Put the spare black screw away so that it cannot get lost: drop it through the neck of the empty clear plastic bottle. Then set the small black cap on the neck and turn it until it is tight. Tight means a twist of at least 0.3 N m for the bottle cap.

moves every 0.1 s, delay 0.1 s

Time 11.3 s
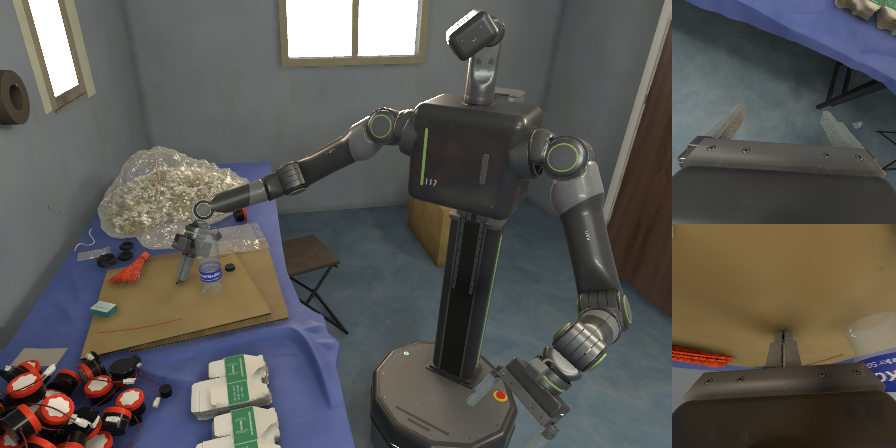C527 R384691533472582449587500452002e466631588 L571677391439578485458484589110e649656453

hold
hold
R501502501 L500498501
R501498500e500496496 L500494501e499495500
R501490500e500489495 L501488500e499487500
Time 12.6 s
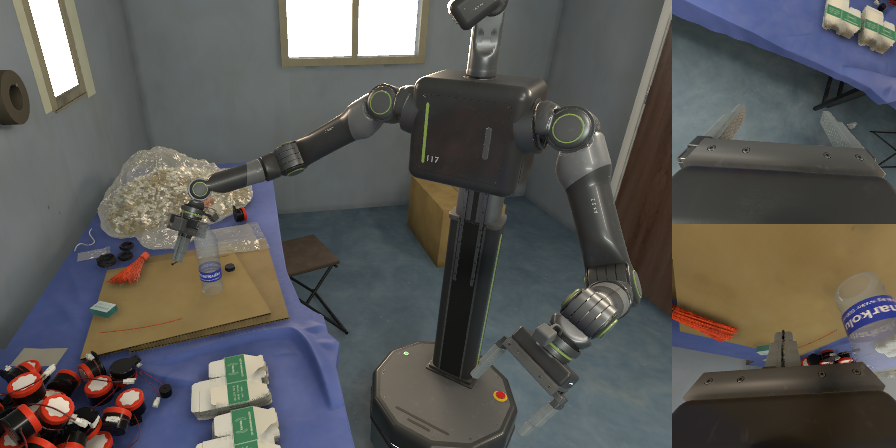C527 R384673533472582450587500451002e466615588 L571658391439578485457484589110e650639452

R502478501e499480497 L502479501e498480499
R502479500e499481496 L501481500e498480499
R501482500e499481495 L501483500e497481500
R501487500e500484492 L501488500e497484502
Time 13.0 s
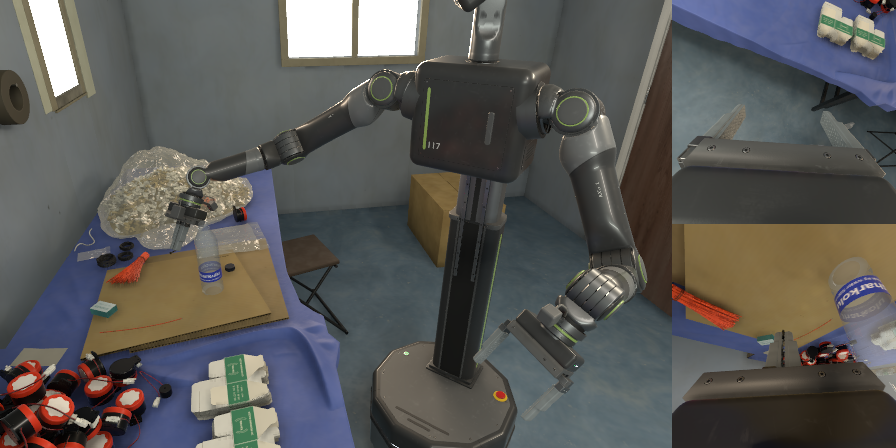C527 R384664533472582450587500451002e466605589 L571649391439578485458484589110e650630452

hold
hold
hold
L501497500
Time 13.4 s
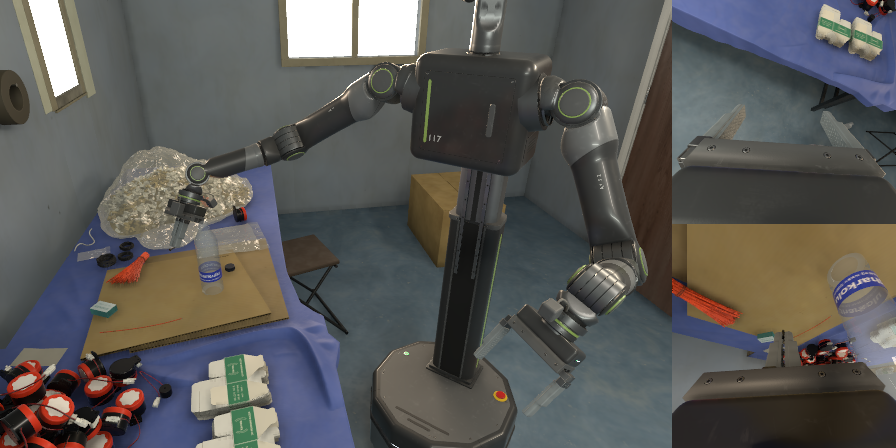C527 R384662533472582450587500451002e466601587 L571647391439578485457484589110e649626453

hold
R502496501
R501489501502497503500
R500482502503494505500
